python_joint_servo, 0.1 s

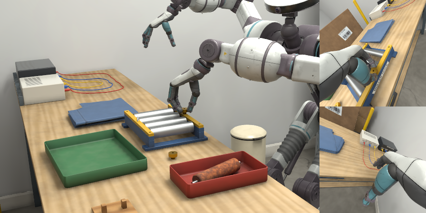R joints 98 135 -47 128 92 -69 51, 362 -650 236, 0 0 -100, 71 -70 0, 119, tips 21 -14 152, 30 130 154, 6 130 155. L joints 128 33 -84 108 81 -62 21, 715 -74 90, 1 0 -100, -56 83 0, 17, tips 23 -40 152, 34 -81 154, 9 -74 153. Torso joints 289. Base. Camera 1781 1117 575, -60 -75 -29, -77 63 -4
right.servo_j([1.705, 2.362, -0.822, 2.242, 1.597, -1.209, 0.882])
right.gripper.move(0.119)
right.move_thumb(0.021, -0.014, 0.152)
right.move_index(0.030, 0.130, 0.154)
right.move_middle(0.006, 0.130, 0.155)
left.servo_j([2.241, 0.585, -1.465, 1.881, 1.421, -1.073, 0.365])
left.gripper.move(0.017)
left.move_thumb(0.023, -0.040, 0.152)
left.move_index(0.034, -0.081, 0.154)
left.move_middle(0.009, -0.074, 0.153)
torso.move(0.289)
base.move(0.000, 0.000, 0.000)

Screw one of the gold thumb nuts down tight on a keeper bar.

right.servo_j([1.706, 2.362, -0.824, 2.241, 1.597, -1.209, 0.881])
left.servo_j([2.241, 0.582, -1.464, 1.880, 1.422, -1.074, 0.363])
left.gripper.move(0.002)
left.move_thumb(0.021, -0.073, 0.138)
left.move_index(0.032, -0.063, 0.149)
left.move_middle(0.008, -0.063, 0.147)
